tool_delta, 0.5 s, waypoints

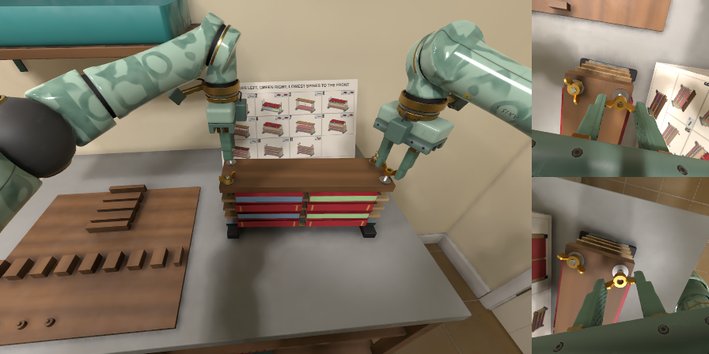R 260 301 366, 0 100 0, 51 0 -86, 37. L -84 300 429, 0 100 -1, 0 1 100, 37. Base. Head 0 42. Camera 502, 0 67 74, 100 0 0

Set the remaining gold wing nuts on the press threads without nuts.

R501500509500500500490 L499500508500500500463 B500499500
